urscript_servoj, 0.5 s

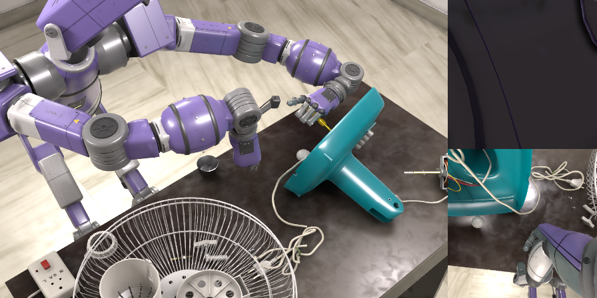R joints 126 -19 -87 55 -81 88 -81, 431 262 82, -66 36 -66, 62 -25 -75, 16, tips 17 25 106, 17 68 107, 6 44 74, -10 40 66. L joints 69 65 -32 46 -24 107 99, 440 413 66, -8 -80 -59, -42 56 -71, 0, tips 54 -100 78, 23 -45 56, 5 -44 52, -12 -42 47. Torso joints 258. Camera 1203 -368 1143, -55 40 -73, 61 79 -3
servoj([2.2064, -0.3291, -1.5139, 0.9633, -1.4170, 1.5280, -1.4079]) # right
rq_move(214) # right
set_thumb([0.017, 0.025, 0.106]) # right
set_index([0.017, 0.068, 0.107]) # right
set_middle([0.006, 0.044, 0.074]) # right
set_ring([-0.010, 0.040, 0.066]) # right
servoj([1.2065, 1.1427, -0.5498, 0.8009, -0.4138, 1.8720, 1.7347]) # left
rq_move(255) # left
set_thumb([0.054, -0.100, 0.078]) # left
set_index([0.023, -0.045, 0.056]) # left
set_middle([0.005, -0.044, 0.052]) # left
set_ring([-0.012, -0.042, 0.047]) # left
set_torso([0.258])

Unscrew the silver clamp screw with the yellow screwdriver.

set_thumb([0.017, 0.026, 0.106]) # right
set_index([0.018, 0.069, 0.108]) # right
servoj([1.3422, 1.1779, -0.6437, 0.8500, -0.7018, 1.8982, 1.6691]) # left
set_index([0.023, -0.046, 0.056]) # left
set_middle([0.005, -0.046, 0.052]) # left
set_ring([-0.012, -0.043, 0.046]) # left
